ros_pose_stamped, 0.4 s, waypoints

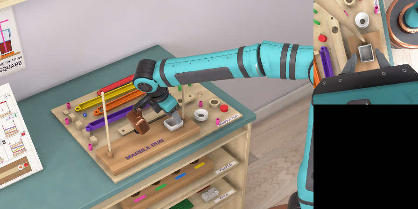R 528 178 83, -2 -40 -92, -100 6 0, 54. Camera -530 1051 1209, 63 -48 -62, -63 -77 -4
pose: {position: {x: 0.5284, y: 0.1776, z: 0.0828}, orientation: {x: 0.671, y: -0.712, z: 0.142, w: 0.147}}
gripper: {position: 0.0539}

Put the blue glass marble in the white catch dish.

pose: {position: {x: 0.5658, y: 0.2278, z: 0.0926}, orientation: {x: 0.748, y: -0.644, z: 0.123, w: 0.106}}
gripper: {position: 0.0319}
